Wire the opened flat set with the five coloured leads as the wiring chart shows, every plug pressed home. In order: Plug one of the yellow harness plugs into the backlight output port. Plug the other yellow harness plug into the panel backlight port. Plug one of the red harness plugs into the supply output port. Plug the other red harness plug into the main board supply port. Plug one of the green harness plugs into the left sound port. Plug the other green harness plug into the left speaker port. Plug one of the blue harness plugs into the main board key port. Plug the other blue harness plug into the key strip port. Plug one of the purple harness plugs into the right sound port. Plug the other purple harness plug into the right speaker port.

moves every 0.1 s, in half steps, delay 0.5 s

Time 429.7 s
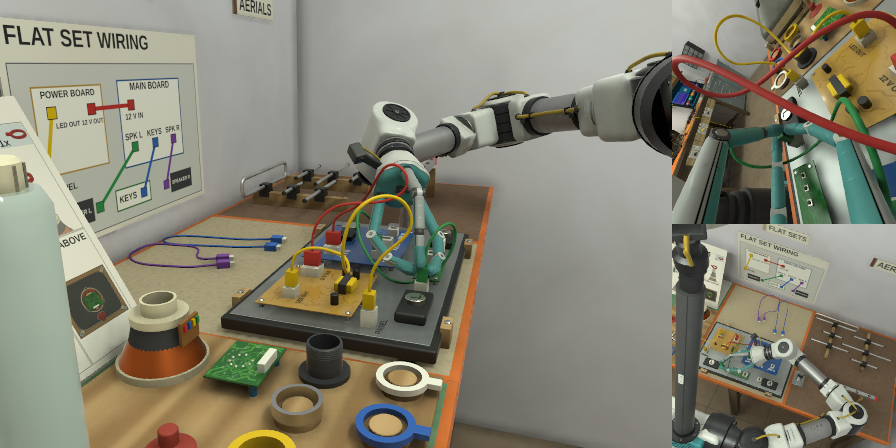C516 R525561410506547412489588546009t500490699i506503699m485496705e588527533

Rt500499502
Ri500500501
hold
Rt500497502
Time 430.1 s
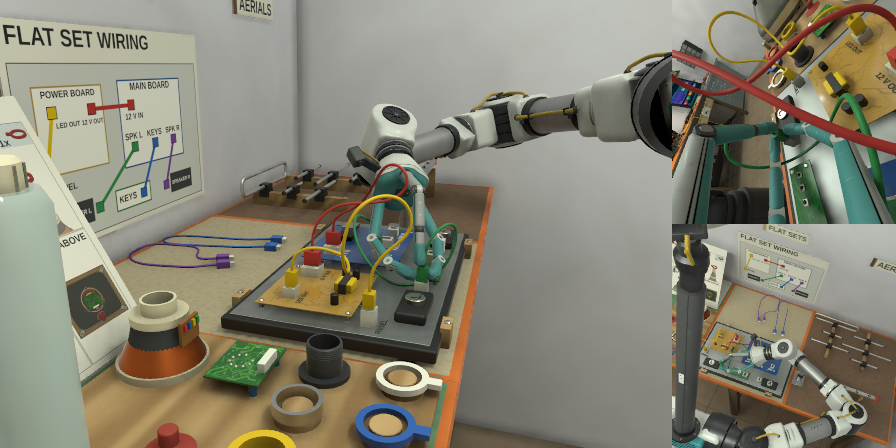C516 R525562410505548412489588547014t500483696i505502700m483495705e588527533

Rt500495502
Rt500494502
Rt500496500
Rt500498500
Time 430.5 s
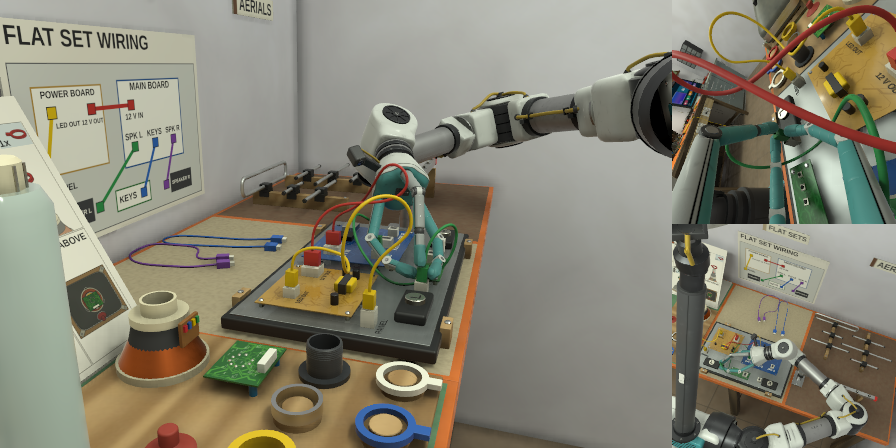C516 R525562410505548412489588547013t500485698i505504698m483495705e588527533

R501498494t500499500
R501492494
R501488494
R501482494
R501482494t500498501
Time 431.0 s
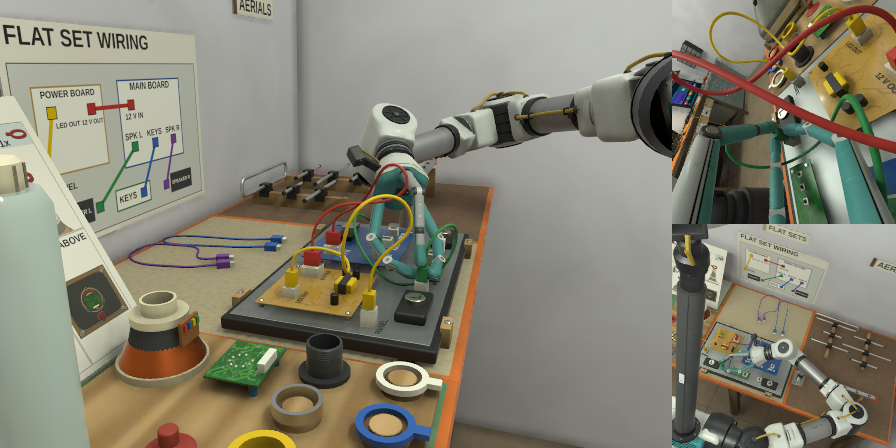C516 R525562410505548412489588547014t500484698i505503699m483495705e588527533

R501484496
hold
hold
hold
hold
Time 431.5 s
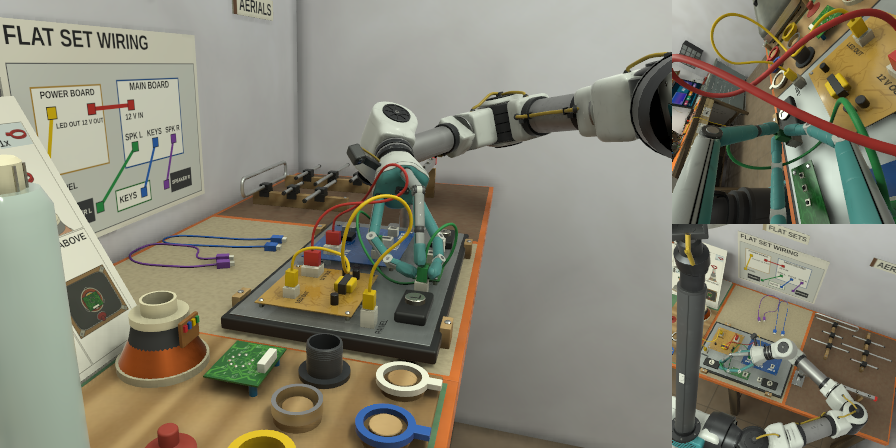C516 R525561410505548412489588547012t500486698i505504699m483498706e588527533

Ri506503500m491505500
Rm488507500
Rm488507500
Rt500494501m499506497
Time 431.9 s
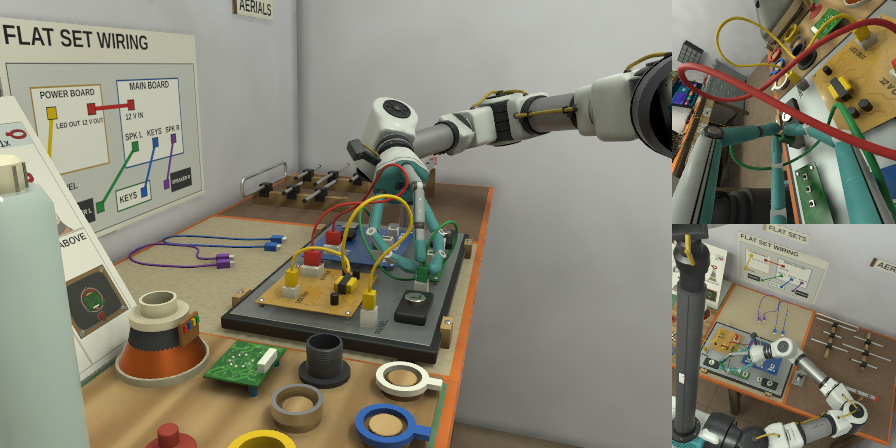C516 R525559410505548412489588547011t500488698i505503699m482498706e587526533

Rm503507497
Rm504506497
Rt500496501m504503497
hold
Rm502501498
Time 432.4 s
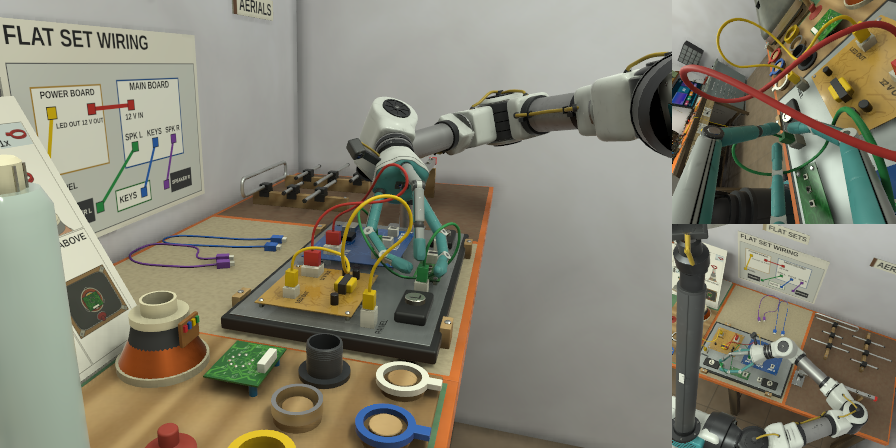C516 R525559410505547412489588547023t500487698i511506699m471505706e587526533

hold
hold
hold
R500488515
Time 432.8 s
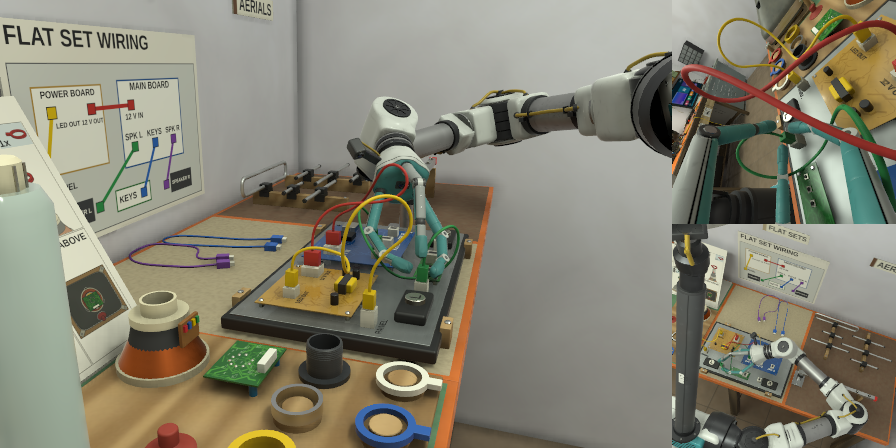C516 R525559410505547412489588547025t500481699i511507699m478511701e587526533

R500474533e524484510
R497454563e541472517
R497438588502500499500
R493422612506504491500
R490414623515510481500
R488412623525518467500
R486418612531522458500
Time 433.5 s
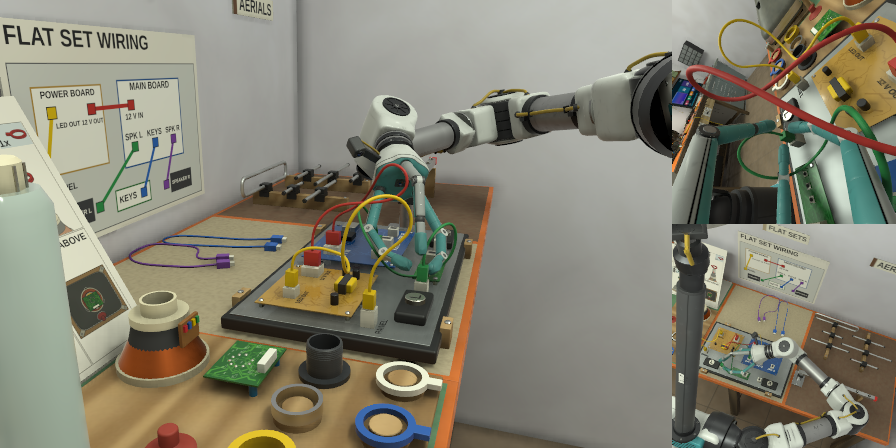C516 R525558412505548412489588547025t500480699i511506699m479512700e589526534

R491440576527518466500
R494464542
R499484514509504490500
hold
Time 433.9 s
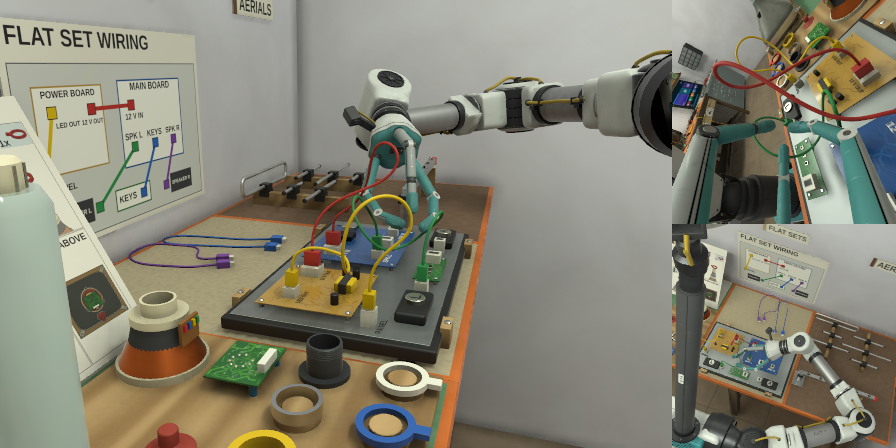C516 R524548427505550413493587549025t500480699i511506699m479512700e596519536

hold
R500498498500500500500
hold
hold
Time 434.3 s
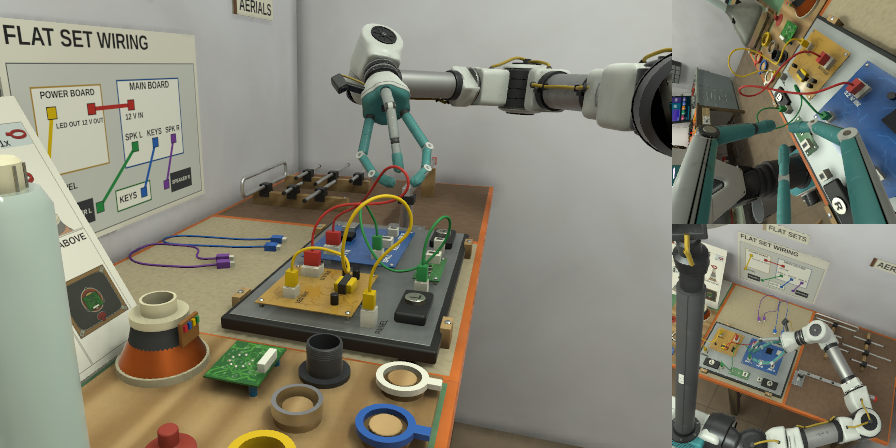C516 R522538442507560420514578560025t500480699i511506699m479512700e597511537

R486484523514512485500e488474497
R469470550526522469500e469454490
R445466563537534458500e443436480
R431474561543540453500
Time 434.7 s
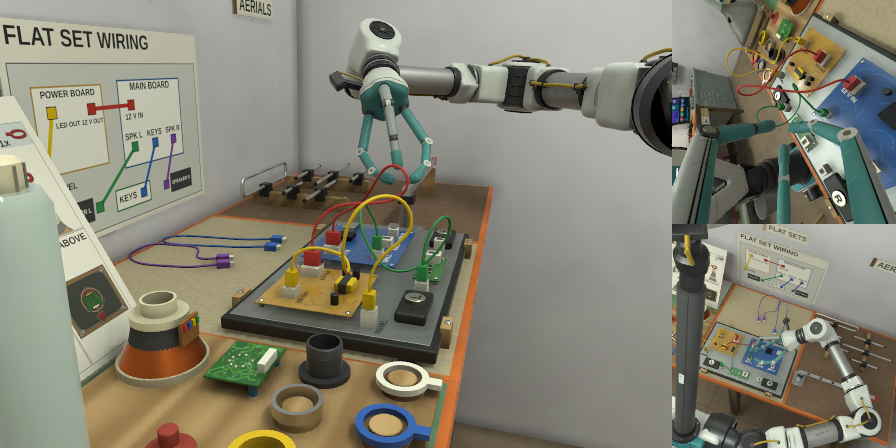C516 R522538443508561421516577561025t500480699i511506699m479512700e596510537

R419488550547544454500
R412498540546546456500
R407506532547548460500
R407510526549550463500
R408516522550550467500e407442435
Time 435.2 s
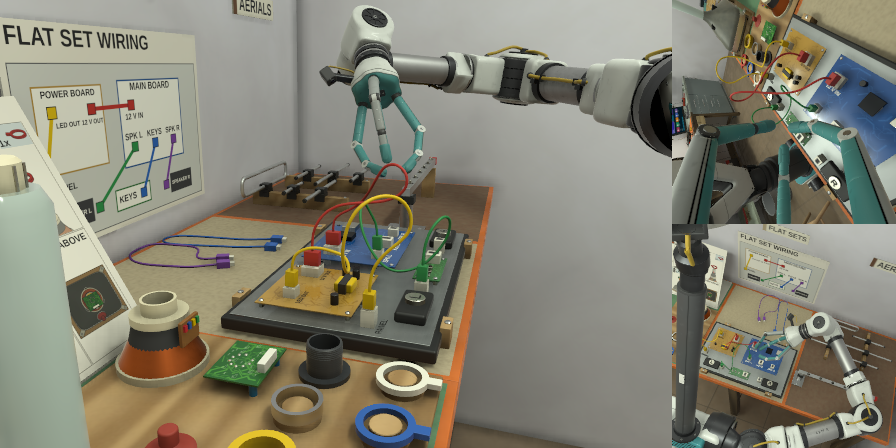C516 R518535450509568427530568567025t500480699i511506699m479512700e593505536

R409524518549552469500e408446430
R410534514548554473500
R410544513549556477500
R414556507550558480500
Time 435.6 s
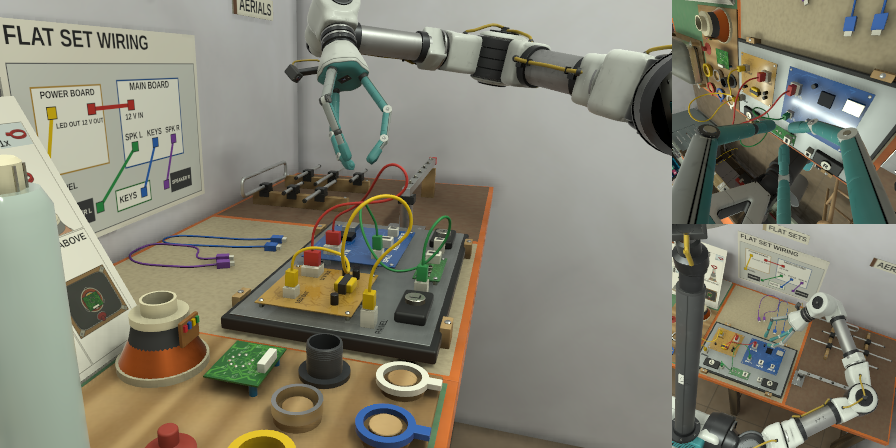C516 R505536458512581442561540569025t500480699i511506699m479512700e579495529

R415568503549558484500
R418584500550558488500
R424596497548558491500
R441604498541548494500
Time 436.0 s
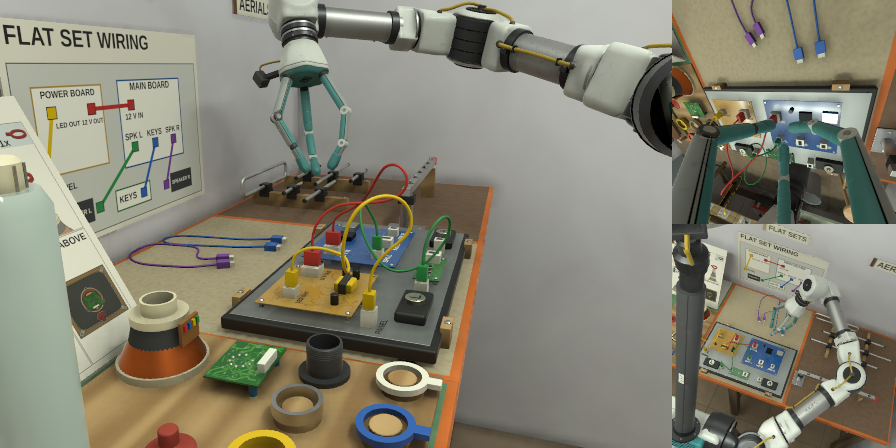C516 R490540463515591461583510555025t500480699i511506699m479512700e564486519

R460602496532538498500
R480574497
R492542498512512501500
hold
